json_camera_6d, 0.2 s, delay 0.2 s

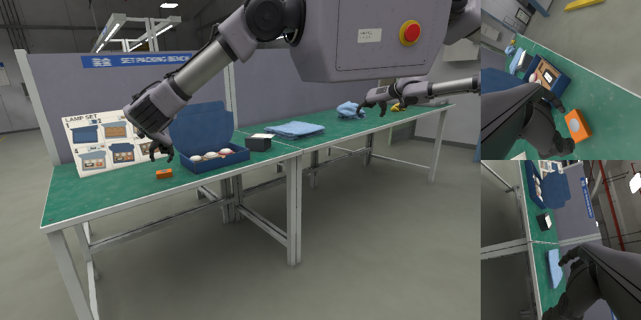R 579 -214 1123, 18 48 86, -89 -30 35, 56, tips 15 -2 124, 25 95 126, 5 43 74, -11 40 66, -27 37 59. L -333 -5 1056, -25 83 50, -88 2 -47, 30, tips 15 -16 124, 23 -77 126, 5 -43 74, -11 -40 66, -27 -38 59. Base. Camera 410, -7 -94 -33
{"right": {"position": [0.579, -0.214, 1.123], "rotation": [-0.423, 0.825, -0.374, -0.889, -0.298, 0.347], "gripper": 0.056, "thumb": [0.015, -0.002, 0.124], "index": [0.025, 0.095, 0.126], "middle": [0.005, 0.043, 0.074], "ring": [-0.011, 0.040, 0.066], "little": [-0.027, 0.037, 0.059]}, "left": {"position": [-0.333, -0.005, 1.056], "rotation": [0.398, 0.555, -0.730, -0.883, 0.017, -0.469], "gripper": 0.030, "thumb": [0.015, -0.016, 0.124], "index": [0.023, -0.077, 0.126], "middle": [0.005, -0.043, 0.074], "ring": [-0.011, -0.040, 0.066], "little": [-0.027, -0.038, 0.059]}, "base": [0.000, 0.000, 0.000]}

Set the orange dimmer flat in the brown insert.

{"right": {"position": [0.579, -0.215, 1.123], "rotation": [-0.422, 0.826, -0.373, -0.889, -0.297, 0.348], "gripper": 0.056, "thumb": [0.015, -0.002, 0.124], "index": [0.024, 0.095, 0.126], "middle": [0.005, 0.043, 0.074], "ring": [-0.011, 0.040, 0.065], "little": [-0.027, 0.038, 0.058]}, "left": {"position": [-0.336, -0.008, 1.066], "rotation": [0.405, 0.640, -0.653, -0.913, 0.237, -0.333], "gripper": 0.030, "thumb": [0.015, -0.015, 0.124], "index": [0.023, -0.077, 0.126], "middle": [0.005, -0.043, 0.074], "ring": [-0.012, -0.041, 0.066], "little": [-0.027, -0.038, 0.059]}, "base": [0.000, 0.000, 0.000]}
